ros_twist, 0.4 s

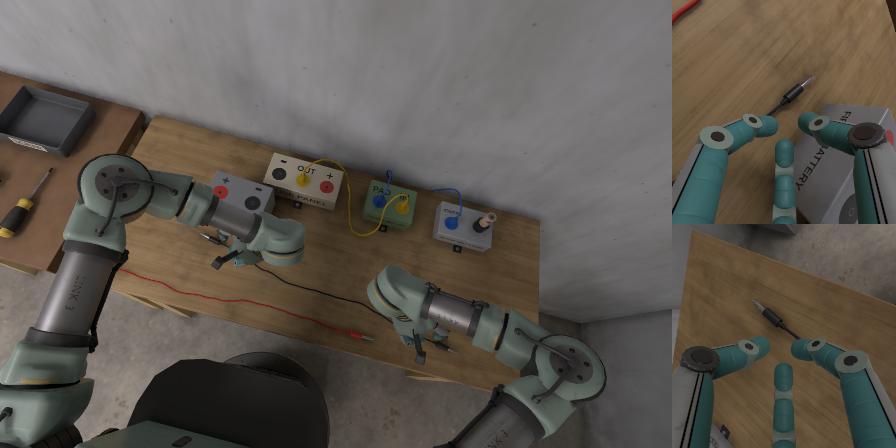R 382 -347 68, -10 -57 -81, 14 80 -58, 20, tips 0 -23 146, 14 8 147, -14 8 147. L 468 145 69, 11 58 -81, 16 79 59, 20, tips 0 23 147, 13 -7 146, -14 -7 146. Base. Camera 232 -69 898, 39 -1 -92, 24 -96 11

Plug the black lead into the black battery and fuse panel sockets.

right_twist: {linear: {x: -0.008, y: -0.057, z: -0.065}, angular: {x: -0.19, y: 0.03, z: 0.01}}
right_gripper: {position: 0.020}
right_thumb: {thumb_x: 0.000, thumb_y: 0.000, thumb_z: 0.000}
right_index: {index_x: 0.000, index_y: 0.000, index_z: 0.000}
right_middle: {middle_x: 0.000, middle_y: 0.000, middle_z: 0.000}
left_twist: {linear: {x: 0.008, y: 0.056, z: -0.067}, angular: {x: 0.18, y: -0.03, z: -0.02}}
left_gripper: {position: 0.020}
left_thumb: {thumb_x: 0.000, thumb_y: 0.000, thumb_z: 0.000}
left_index: {index_x: 0.000, index_y: 0.000, index_z: 0.000}
left_middle: {middle_x: 0.000, middle_y: 0.000, middle_z: 0.000}
cmd_vel: {linear: {x: 0.000, y: 0.000}, angular: {z: 0.000}}
